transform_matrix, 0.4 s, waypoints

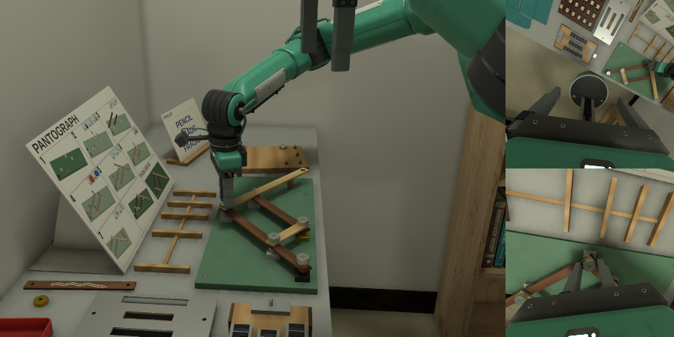R 565 -304 849, 0 -1 -100, 4 -100 1, 31. L 493 73 1237, 0 0 -100, 0 -100 0, 110. Base. Camera 723 698 1361, -20 -90 -40, -98 21 0
right matrix: 0.999 0.044 -0.002 0.565 0.044 -0.999 -0.009 -0.304 -0.003 0.009 -1.000 0.849; gripper: 0.031
left matrix: 1.000 0.000 -0.002 0.493 0.000 -1.000 0.002 0.073 -0.002 -0.002 -1.000 1.237; gripper: 0.110
base: 0.000 0.000 0.000

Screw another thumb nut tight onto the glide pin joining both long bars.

right matrix: 0.937 -0.348 -0.001 0.565 -0.348 -0.937 -0.011 -0.304 0.003 0.011 -1.000 0.850; gripper: 0.017
